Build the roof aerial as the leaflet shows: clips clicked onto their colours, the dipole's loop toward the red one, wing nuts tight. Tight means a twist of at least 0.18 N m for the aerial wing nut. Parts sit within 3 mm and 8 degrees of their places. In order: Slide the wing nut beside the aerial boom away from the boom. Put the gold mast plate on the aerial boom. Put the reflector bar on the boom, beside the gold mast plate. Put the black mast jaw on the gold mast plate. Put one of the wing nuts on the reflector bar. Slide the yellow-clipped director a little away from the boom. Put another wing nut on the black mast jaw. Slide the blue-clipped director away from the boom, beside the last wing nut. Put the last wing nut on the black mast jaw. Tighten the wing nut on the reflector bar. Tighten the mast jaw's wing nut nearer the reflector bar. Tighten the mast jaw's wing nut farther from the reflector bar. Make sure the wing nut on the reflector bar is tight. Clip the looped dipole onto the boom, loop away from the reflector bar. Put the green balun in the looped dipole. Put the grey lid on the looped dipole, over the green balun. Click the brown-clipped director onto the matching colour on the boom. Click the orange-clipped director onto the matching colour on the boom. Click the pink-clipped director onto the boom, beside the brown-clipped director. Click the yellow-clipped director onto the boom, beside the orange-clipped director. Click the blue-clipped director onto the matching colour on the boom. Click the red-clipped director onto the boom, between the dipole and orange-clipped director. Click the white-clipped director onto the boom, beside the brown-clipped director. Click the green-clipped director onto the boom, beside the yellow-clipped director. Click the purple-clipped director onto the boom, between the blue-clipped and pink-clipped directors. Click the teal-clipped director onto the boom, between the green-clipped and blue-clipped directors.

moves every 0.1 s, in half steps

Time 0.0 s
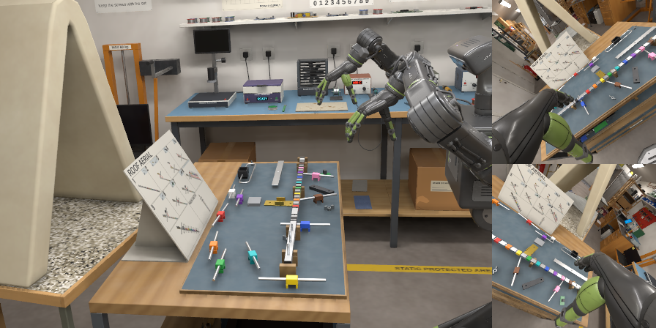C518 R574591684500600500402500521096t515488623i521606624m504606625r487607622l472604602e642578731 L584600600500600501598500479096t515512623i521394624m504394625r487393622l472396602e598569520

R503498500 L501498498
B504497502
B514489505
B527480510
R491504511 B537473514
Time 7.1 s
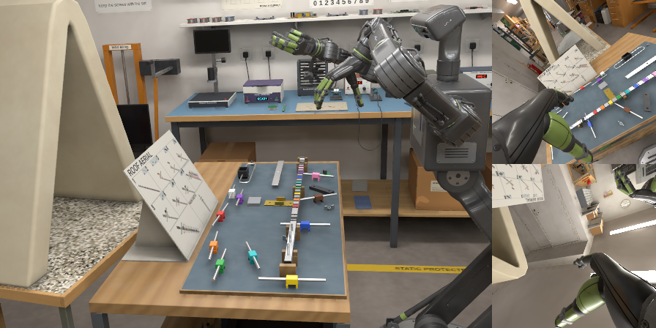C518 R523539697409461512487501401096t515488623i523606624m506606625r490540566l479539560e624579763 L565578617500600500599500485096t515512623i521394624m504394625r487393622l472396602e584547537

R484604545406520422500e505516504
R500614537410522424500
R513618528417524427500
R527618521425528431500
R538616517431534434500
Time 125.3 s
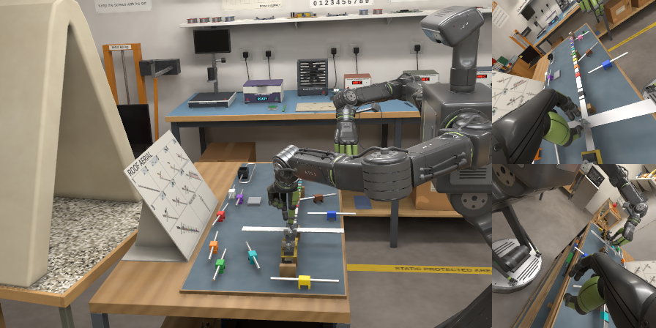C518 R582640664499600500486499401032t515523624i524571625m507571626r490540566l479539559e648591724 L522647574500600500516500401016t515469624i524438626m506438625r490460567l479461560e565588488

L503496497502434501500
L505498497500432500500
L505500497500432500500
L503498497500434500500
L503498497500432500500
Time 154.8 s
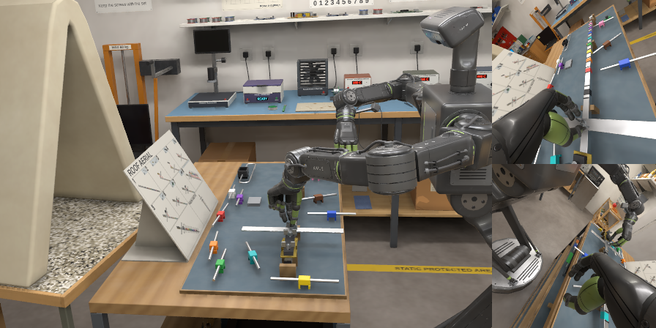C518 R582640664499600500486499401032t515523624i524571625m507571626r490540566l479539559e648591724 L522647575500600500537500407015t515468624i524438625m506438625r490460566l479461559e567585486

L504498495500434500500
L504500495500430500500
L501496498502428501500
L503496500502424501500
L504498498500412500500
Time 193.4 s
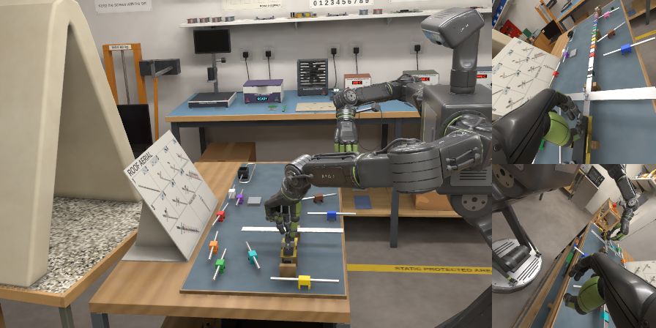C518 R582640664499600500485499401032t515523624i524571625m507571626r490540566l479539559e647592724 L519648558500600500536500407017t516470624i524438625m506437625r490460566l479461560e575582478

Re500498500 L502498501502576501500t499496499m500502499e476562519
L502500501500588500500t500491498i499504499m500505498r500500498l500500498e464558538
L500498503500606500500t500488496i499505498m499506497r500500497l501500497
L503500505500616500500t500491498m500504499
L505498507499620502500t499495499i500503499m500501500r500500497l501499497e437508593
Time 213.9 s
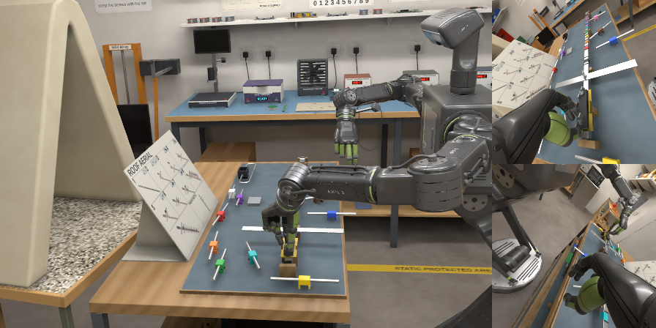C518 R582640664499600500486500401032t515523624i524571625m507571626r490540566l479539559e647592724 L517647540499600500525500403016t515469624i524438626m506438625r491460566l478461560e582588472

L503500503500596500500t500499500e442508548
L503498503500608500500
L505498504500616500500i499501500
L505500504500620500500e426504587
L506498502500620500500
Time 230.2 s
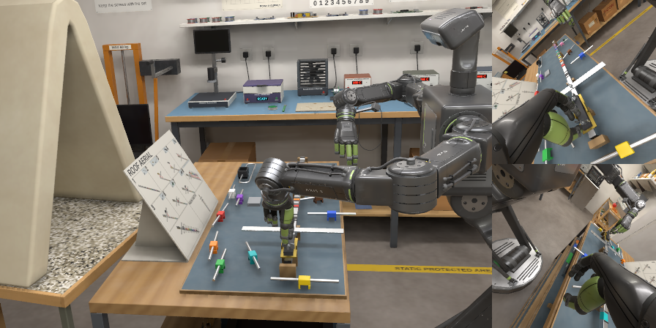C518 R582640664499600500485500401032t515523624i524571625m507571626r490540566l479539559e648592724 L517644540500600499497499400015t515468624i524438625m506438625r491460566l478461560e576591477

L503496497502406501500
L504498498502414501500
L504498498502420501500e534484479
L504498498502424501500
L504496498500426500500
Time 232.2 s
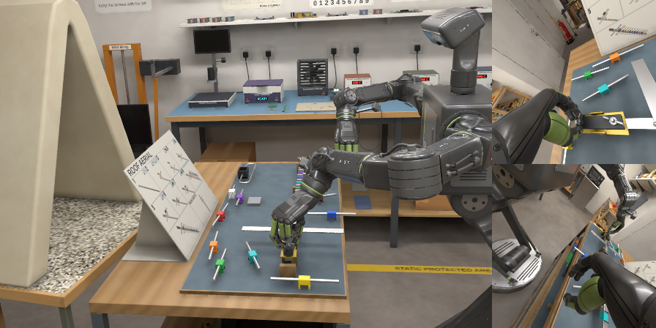C518 R582640664499600500486500401032t515523624i524571625m507571626r490540566l479539559e648592724 L518647539500600500598500522017t515469624i524437626m506438625r491460566l478461560e577585476

L497498500502600501500
L497498500502588501500i499501500
L497498500501580498500
Re500502500 L498498499501574498500e512494492
L497498500502572501500t499499500
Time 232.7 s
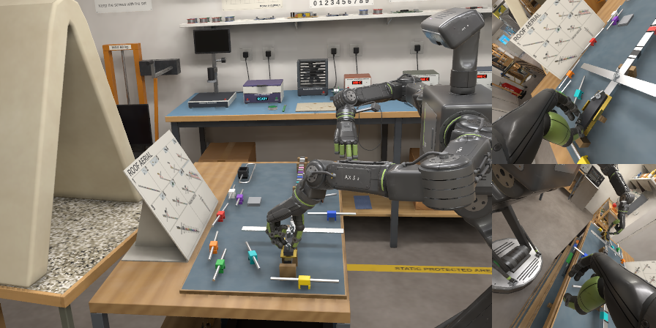C518 R582640664499600500485499401032t515523624i524571625m507571626r490540566l479539559e647592724 L517647539500600499583499444017t516469624i523437626m506438625r491460566l478461560e587586469

L499498502502570501500
L499498502502570501500i500501499
L499498502500574500500t498498500
L499500502501580498500
L500500503501586498500
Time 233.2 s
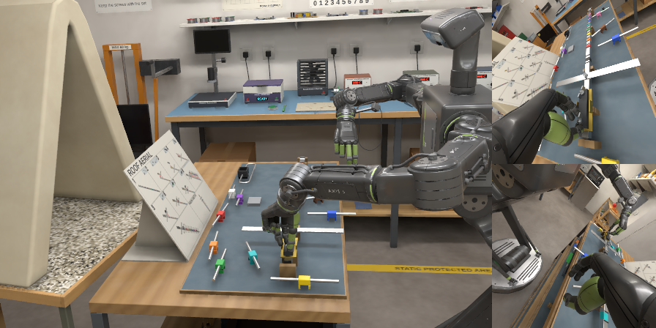C518 R582640664499600500486500401032t515523624i524571625m507571626r490540566l479539559e647592724 L517647540499600499535500406016t516469624i523437625m506438625r491460566l478461560e581588473

L502498504500600500500t498499500
L503498505498612499500t498499500
L503498505498618499500i500502500e420508584
L503498505498620499500
L506498505498620499500e435494592
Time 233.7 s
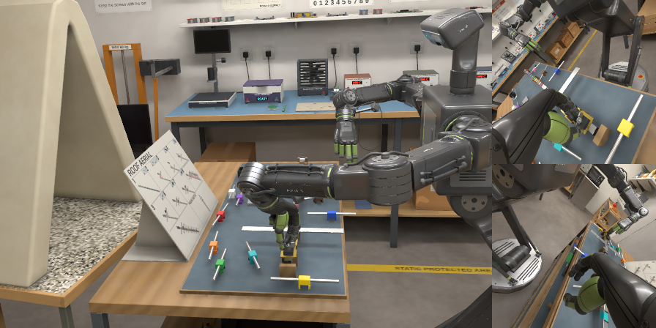C518 R582640664499600500486500401032t515523624i524571625m507571626r490540566l479539559e647592724 L517648541498600500432499426016t515468625i524437625m506438625r491460566l478461560e563591491

L507498504498604499500
L503490500498520499500t498500499i501501500
L500484497498432499500
L501482493498390499500i500499500e550494422
Re497498500 L501482493500382500500t501500500e564488415
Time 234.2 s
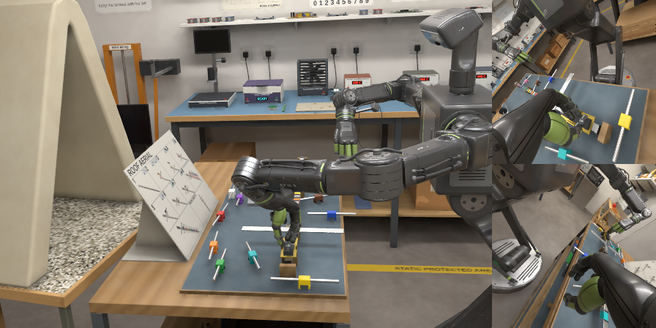C518 R582640664499600499486499401032t515523624i524571625m507571626r490540566l479539559e648592724 L517645541499600499436499423015t513468624i524439625m506438625r491460566l478461560e564590490

L500486494502380501500e575490414
L501494496503382500500e579490423
L503496497503394500500
L503496497502408501500e554472460
L503498497500416500500
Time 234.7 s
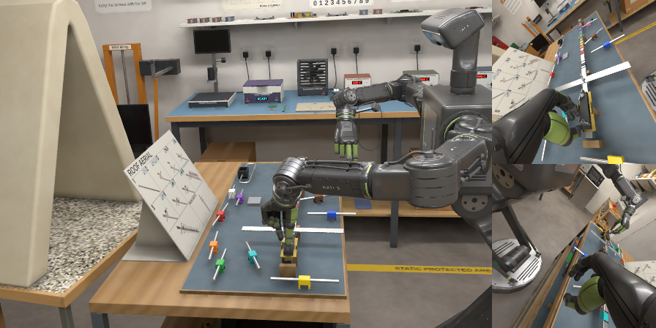C518 R582640664499600500485500401032t515523624i524571625m507571626r490540566l479539559e647592724 L517644540500600499531500405015t514468624i524438625m506438625r491460566l478461560e582586472

L503496497502424501500
L504498498502428501500
L504498498500430500500e515482492
L504498498500430500500
L504496501500430500500
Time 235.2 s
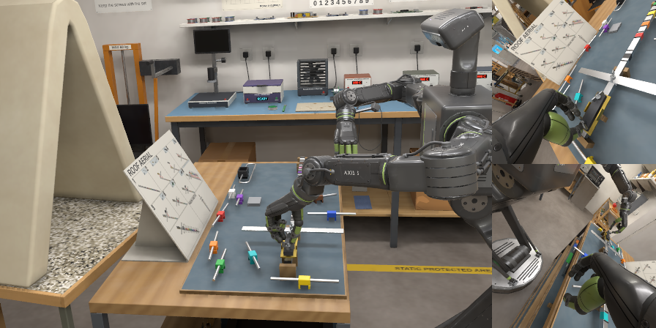C518 R582640664499600500486500401032t515523624i524571625m507571626r490540566l479539559e647593724 L517644539500600500584500446015t514468624i524438625m506438625r491460566l478461560e587582469

L503498500500430500500e482490511
L501498498502424501500
L503498500502412501500e454482537
L504500501500402500500
L504500501498394499500
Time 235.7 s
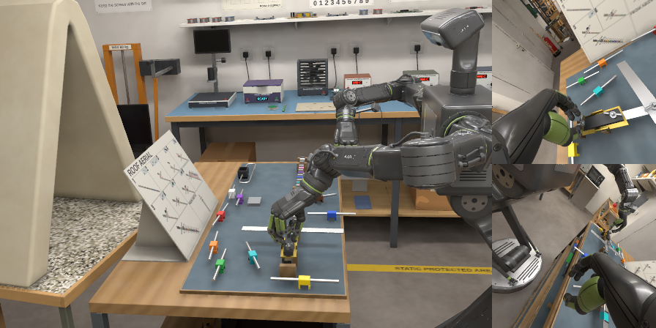C518 R582640664500600500486500401032t515523624i524571625m507571626r490540566l479539559e647593724 L518644539499600501598500520015t514468624i524438625m506438625r491460566l478461560e578578477

L506506502498386499500e418486587
L505514504500382500500
L505516504500388500500
L506512502498430499500
L506504500498474499500e485498526
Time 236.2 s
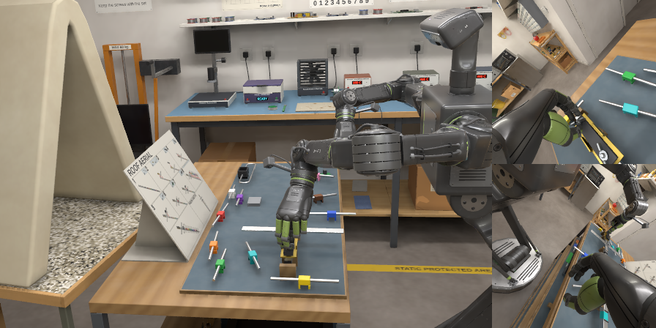C518 R581640664500600500486499401032t515523624i524571625m507571626r490540566l479539559e647592724 L519647541498600501542500591015t514468624i524438625m506438625r491460566l478461560e561579496

hold
hold
L501498498
hold
L500500497500514500500
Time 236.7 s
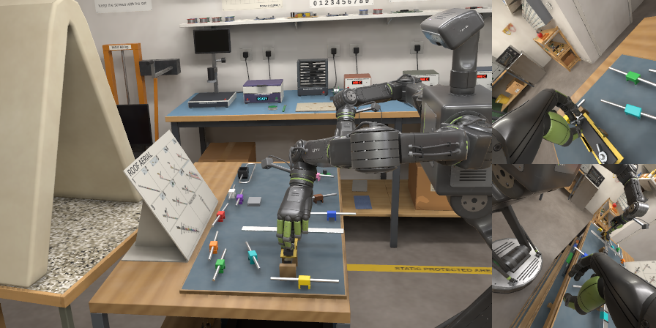C518 R582640664499600500486499401032t515523624i524571625m507571626r490540566l479539559e647592724 L519647540498600501540500592015t514468624i524438625m506438625r491460566l478461560e561578497

L500500497498538499500
L501500496498554499500
L501500496500560500500
L501500496501574498500
L498500496501596498500e562504427
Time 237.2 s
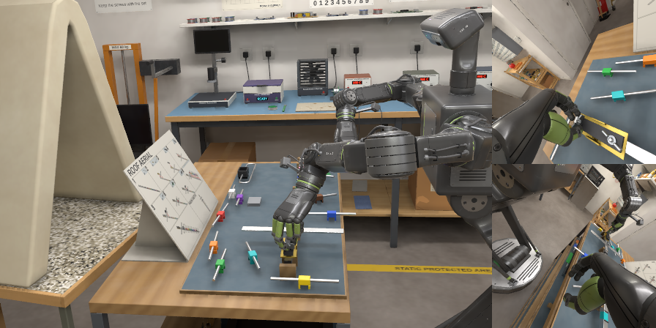C518 R582640664499600499486499401032t515523624i524571625m507571626r490540566l479539559e647592724 L518648540500600500579500561015t514468624i524438625m506438625r491460566l478461560e568579486

L498500496500608500500
L500498497502610501500e574510434
L498498499502604501500
L498498499502586501500e545502467
L498498499502572501500t499500500
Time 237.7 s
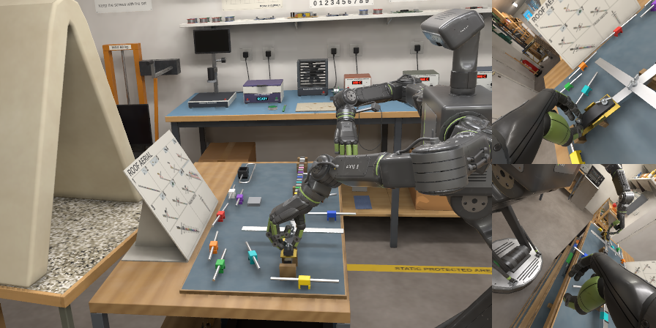C518 R582640664499600500485499401032t515523624i524571625m507571626r490540566l479539559e647593724 L518648539500600499596500471016t516469624i524437625m506438625r491460566l478461560e584580471

L497498500501568498500
L498498499501566498500i500502500
L498498499502564501500t499500500e498518499
L497498500502564501500e492536501
L499498502500566500500e483540507
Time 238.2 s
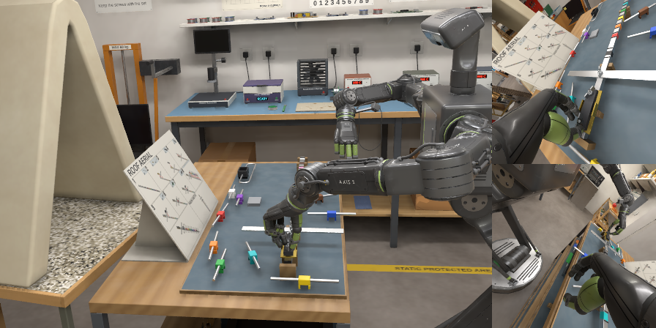C518 R582640664499600500486499401032t515523624i524571625m507571626r490540566l479539559e647592724 L517648540499600499561500420017t516469624i524438626m506438625r491460566l478461560e585584470

L499498502501574498500e474544514
Re500504500 L500498503501584498500t498499500e461546527
L502498504501594498500
L502498504500606497500
L503498505500616497500t498499500
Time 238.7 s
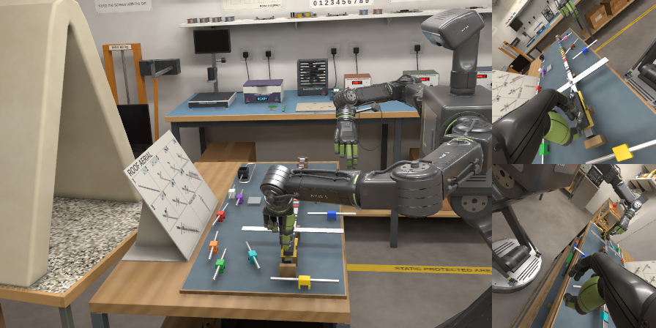C518 R582640664499600500486500401032t515523624i524571625m507571626r490540566l479539559e647593724 L517648540498600499483499401016t515469625i524437626m506438625r491460566l478461560e574593479

L505498507501620498500e422506589
L506498505498618499500e431490591
L507498504498618499500e442488590
L506494502498576499500
L503488500498482499500t499499499i500502499
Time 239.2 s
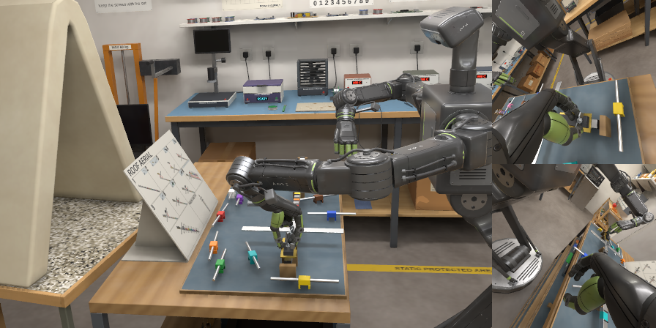C518 R582640664499600500486499401032t515523624i524571625m507571626r490540566l479539559e647591724 L517648542498600502408499460016t515469625i524438626m506438625r491460566l478461560e558592499

L501484496498410499500i500500499
L501480493500384500500i500499500
L501484493500380500500t501500500
Re497504500 L501490496503380500500e574490419
L500492497503386500500e572486430
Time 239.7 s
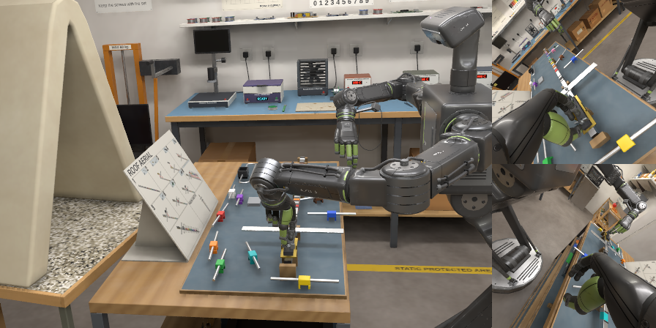C518 R582640664499600500485500401032t515523624i524571625m507571626r490540566l479539559e648592724 L517644540498600499483499401015t514468624i524438625m506438625r491460566l478461560e574592479

L501494498503398500500e563488446
L504496498502408501500
L503496497502416501500
L504498498502422501500
L504498498502426501500
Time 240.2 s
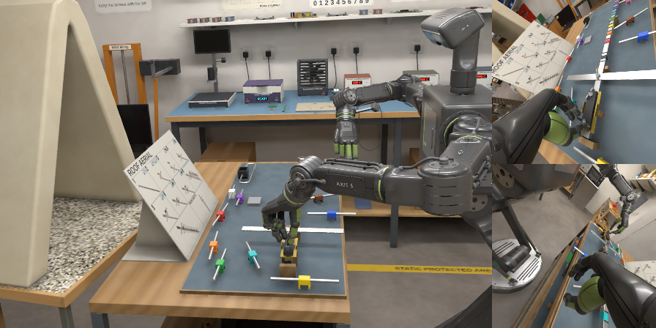C518 R582640664499600500485500401032t515523624i524571625m507571626r490540566l479539559e647592724 L517644539499600499563500422015t515468624i524438625m506438625r491460566l478461560e587589469

L503498500502426501500e508488497
L504498498500424500500
L503496500500422500500
L503496500502418501500
L504498501502408501500
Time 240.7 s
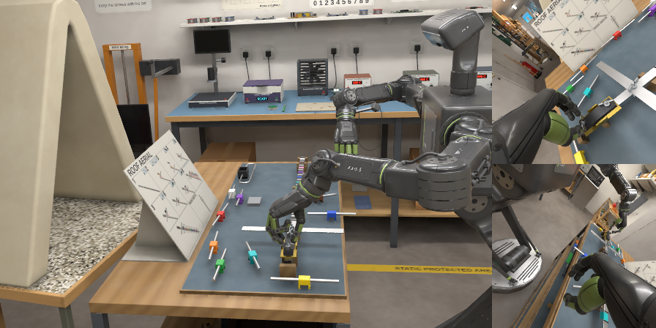C518 R582640664499600500486500401032t515523624i524571625m507571626r490540566l479539559e647593724 L518644539499600500599501483015t515468624i524438625m506438625r491460566l478461560e585588470

L504500501500398500500e433488553
L504504501500390500500
L503508503500384500500
L505516504500380497500e421510590
L506516502500402497500e441496576
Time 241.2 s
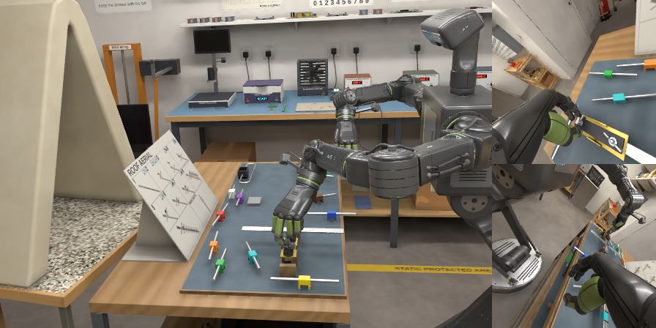C518 R582640664499600500486500401032t515523624i524571625m507571626r490540566l479539559e647593724 L518646540499600502565499576015t515468624i524438625m506438625r491460566l478461560e565587488

L503512500498486499500e488486516
L501506496498570499500e533488460
L502500491498608499500
L501496493498614499500
L498498496500612500500
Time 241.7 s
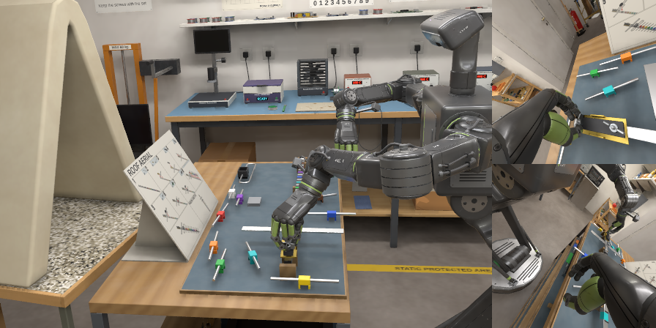C518 R582640664499600500486499401032t515523624i524571625m507571626r490540566l479539559e648593724 L518648539500600500593500536016t515469624i524437625m506438625r491460566l478461560e574586479

L496500499500608500500
L497498500500598500500t499500500
L498498499502586501500e541500472
L498498499502580501500i500501500
L498498499502576501500
